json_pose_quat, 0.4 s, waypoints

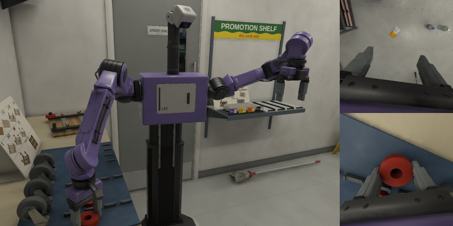R 563 -400 22, 0 0 -100, 65 -76 0, 64. L 437 392 357, 0 0 -100, 0 100 0, 94. Base. Camera 1227 -306 550, -93 23 -27, 24 97 2
{"right": {"position": [0.563, -0.400, 0.022], "rotation": [0.001, -0.939, -0.344, 0.001], "gripper": 0.064}, "left": {"position": [0.437, 0.392, 0.357], "rotation": [0.000, 0.000, -1.000, 0.000], "gripper": 0.094}, "base": [0.000, 0.000, 0.000]}

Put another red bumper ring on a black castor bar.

{"right": {"position": [0.563, -0.400, 0.038], "gripper": 0.054}, "left": {"rotation": [-0.001, 0.000, -1.000, 0.000]}}
